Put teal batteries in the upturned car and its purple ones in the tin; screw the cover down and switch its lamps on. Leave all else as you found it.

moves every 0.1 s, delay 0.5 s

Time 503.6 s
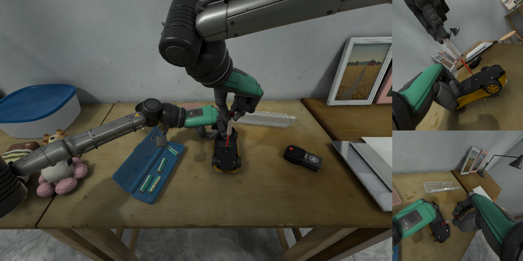C542 R518558329503599510589493545002t515539624i524557626m506554624r490543556l478541552e566493273 L519591343559580504420559495000t521456580i517450625m506456574r490460566l478461560e412557285 E505525

R499502516488496499500
R499502506495493500500
R501501495503494500500
R502501490507497501500
R501501493506499501500
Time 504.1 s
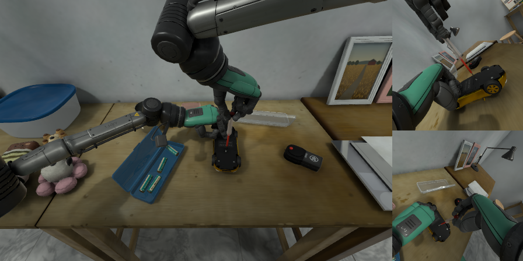C542 R518558330505600505594494534002t515539624i524557626m506554625r490543556l478541552e563493274 L519591343559581504420559496000t521456580i517450625m506456574r490460566l478461560e412557285 E505525

Li499497500
hold
hold
hold
R500502505496500500500
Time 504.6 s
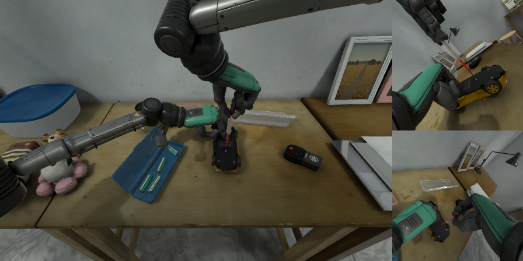C542 R518558330504600503591495540002t515539624i524557626m506554624r490543556l478541552e563494275 L519591343559581504420559495000t521456580i517450625m506456574r490460566l478461560e412557285 E505525

R499502509493501499500
R499502508494504499500e488504504
R500502503497506499500
R500501500499505500500
R500502498501502500500
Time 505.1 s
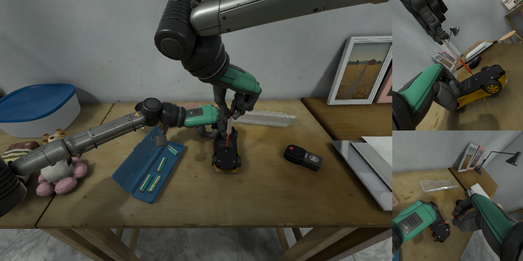C542 R518558330504600504591495540002t515539624i524557626m506554624r490543556l478541552e564494274 L519591343559581504420559495000t521456580i517450625m506456574r490460566l478461560e412557285 E505525

R501502490508501501500
R502502482514499501500
R502501484511492501500
R501501493505486500500
R500502499501489500500
